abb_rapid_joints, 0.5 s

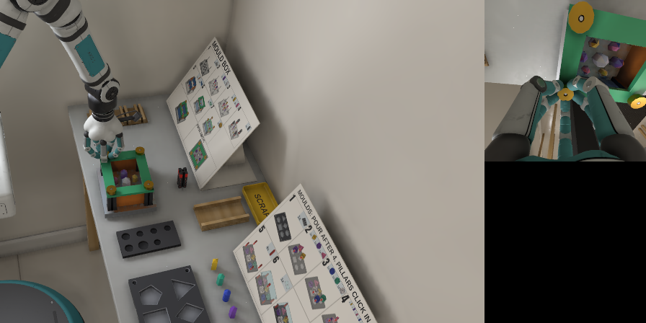R joints -28 33 126 0 21 167, 421 191 106, 0 0 -100, -76 -66 1, 22, tips 0 -19 147, 18 -6 147, 12 16 147, -10 15 147, -18 -5 146. Torso joints 780. Base. Camera 204 -952 1335, 36 60 -72, 92 -36 15
MoveAbsJ [-27.8,33.1,125.8,-0.2,21.3,167.0], vmax, fine, tool0;
g_MoveTo 21.5;
Set_thumb [0.0,-18.6,146.6];
Set_index [18.3,-6.0,146.8];
Set_middle [12.1,15.7,147.0];
Set_ring [-10.4,14.6,146.8];
Set_little [-17.6,-5.5,145.9];
Set_torso [780.0];
Set_base [0.0,0.0,0.0];

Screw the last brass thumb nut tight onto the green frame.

MoveAbsJ [-27.8,32.8,126.1,0.3,21.0,150.5], vmax, fine, tool0;
g_MoveTo 24.4;
Set_thumb [0.0,-19.7,146.7];
Set_index [19.4,-6.1,146.9];
Set_middle [13.6,16.7,146.5];
Set_ring [-11.1,16.6,146.2];
Set_little [-19.9,-6.2,145.5];
Set_base [0.1,0.0,0.0];
